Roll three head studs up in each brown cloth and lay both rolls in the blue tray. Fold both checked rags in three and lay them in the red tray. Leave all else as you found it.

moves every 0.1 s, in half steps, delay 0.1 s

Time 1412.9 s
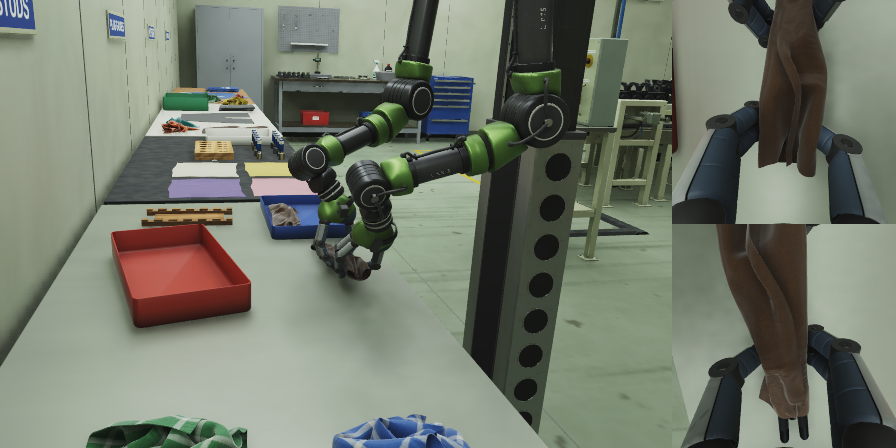C517 R501619571502597474404495472010t500487646i512514648m488514647e544530632 L508615547458583535590536524011t500515646i512487647m488486647e595530534

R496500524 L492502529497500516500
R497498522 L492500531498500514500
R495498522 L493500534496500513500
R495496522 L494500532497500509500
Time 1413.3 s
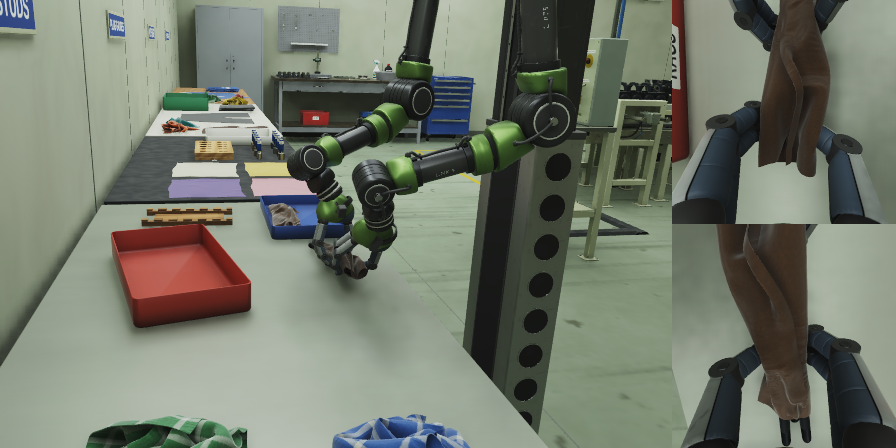C517 R501620575502597474404495472010t500487646i512514648m488514647e545531633 L506616551451581534587543524011t500515646i512487647m488486647e597529533

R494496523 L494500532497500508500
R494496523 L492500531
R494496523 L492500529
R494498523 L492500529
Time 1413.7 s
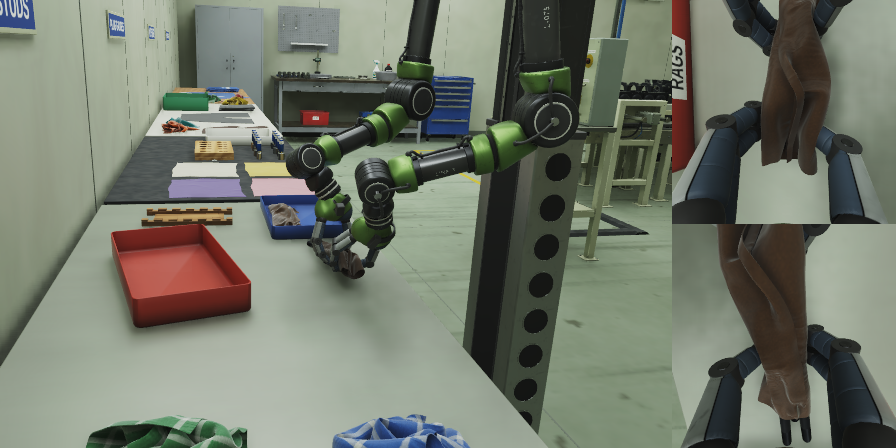C517 R500620578502597474404495472010t500487646i512514648m488514647e546531634 L505616555449579533586546523011t500515646i512487647m488486647e598529532

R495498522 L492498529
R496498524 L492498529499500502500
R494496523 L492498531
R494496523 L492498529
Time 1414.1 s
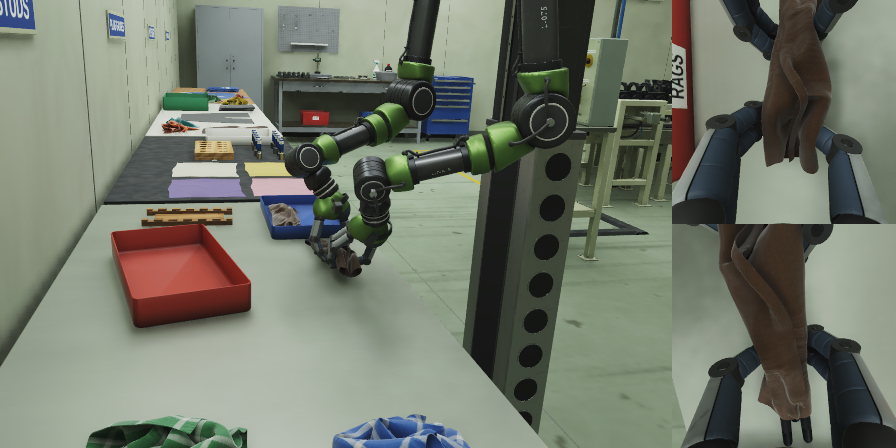C517 R499620581502597474404495472010t500487646i512514648m488514647e546531635 L504616559449579533586546523011t500515646i512487647m488486647e597529530

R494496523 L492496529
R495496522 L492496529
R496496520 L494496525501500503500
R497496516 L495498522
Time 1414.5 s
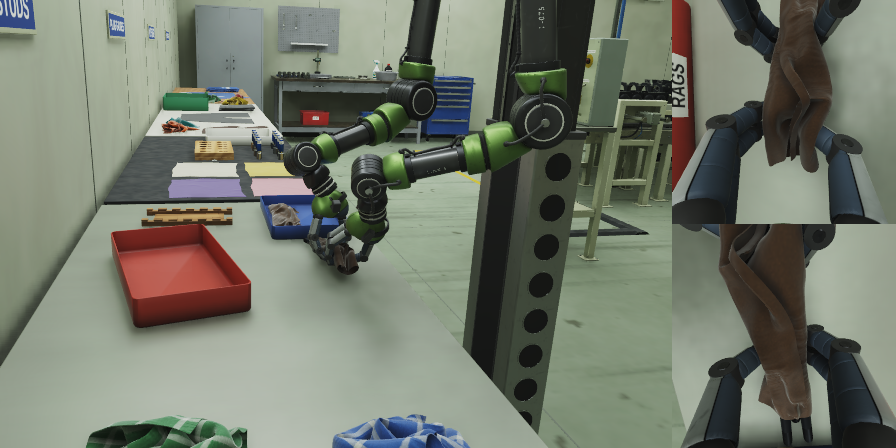C517 R497620585502597474404495472010t500487646i512514648m488514647e547531636 L502615564448579533585547523011t500515646i512487647m488486647e595530529

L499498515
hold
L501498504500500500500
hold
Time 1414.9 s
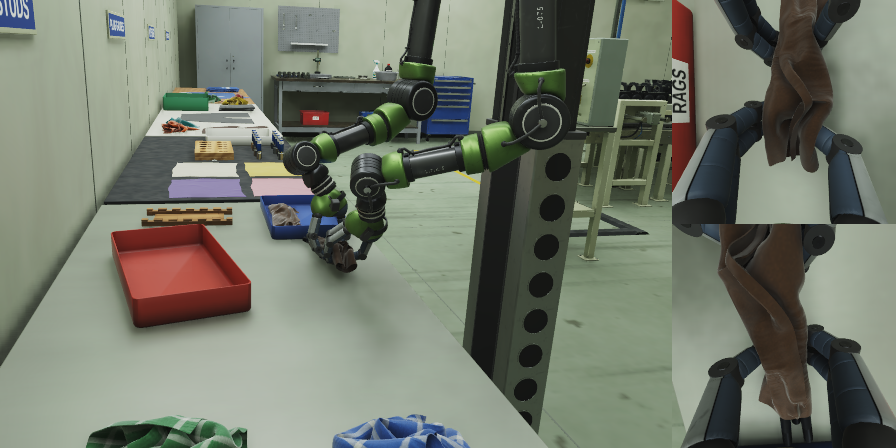C517 R497620586502597474404495472010t500487646i512514648m488514647e547531636 L502615566447579533585547523011t500515646i512487647m488486647e594530529

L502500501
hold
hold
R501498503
